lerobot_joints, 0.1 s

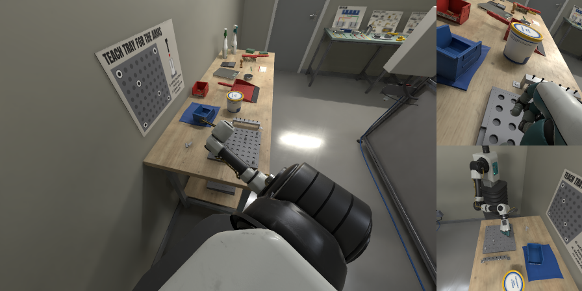R joints 2 26 104 -12 -77 78, 457 -449 958, 31 -1 -95, 37 -92 13, 24, tips 17 20 106, 16 74 108, 7 43 75, -10 40 66, -21 39 59. Torso joints 444. Base. Head -43 50. Camera 47 -57 1542, 47 -43 -77, -68 -74 0
{"j1.pos": 1.9, "j2.pos": 25.6, "j3.pos": 104.2, "j4.pos": -12.2, "j5.pos": -77.2, "j6.pos": 78.0, "grip.pos": 25, "thumb_x.pos": 16.7, "thumb_y.pos": 19.9, "thumb_z.pos": 106.5, "index_x.pos": 16.5, "index_y.pos": 73.9, "index_z.pos": 107.8, "middle_x.pos": 6.5, "middle_y.pos": 43.4, "middle_z.pos": 74.6, "ring_x.pos": -9.7, "ring_y.pos": 40.1, "ring_z.pos": 66.2, "little_x.pos": -21.1, "little_y.pos": 39.1, "little_z.pos": 59.4, "t1.pos": 444.2, "forward.pos": 0.0, "left.pos": 0.0, "turn_left.pos": 0.0, "pan.pos": -42.6, "tilt.pos": 50.1}

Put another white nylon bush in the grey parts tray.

{"j1.pos": 9.2, "j2.pos": 15.6, "j3.pos": 100.5, "j4.pos": -13.5, "j5.pos": -75.8, "j6.pos": 56.0, "grip.pos": 24, "thumb_x.pos": 15.9, "thumb_y.pos": 20.3, "thumb_z.pos": 106.9, "index_x.pos": 16.2, "index_y.pos": 74.2, "index_z.pos": 107.7, "middle_x.pos": 6.5, "middle_y.pos": 43.5, "middle_z.pos": 73.8, "ring_x.pos": -9.8, "ring_y.pos": 40.8, "ring_z.pos": 65.5, "little_x.pos": -20.8, "little_y.pos": 39.1, "little_z.pos": 59.3, "t1.pos": 444.2, "forward.pos": 0.0, "left.pos": 0.0, "turn_left.pos": 0.0, "pan.pos": -42.6, "tilt.pos": 50.1}
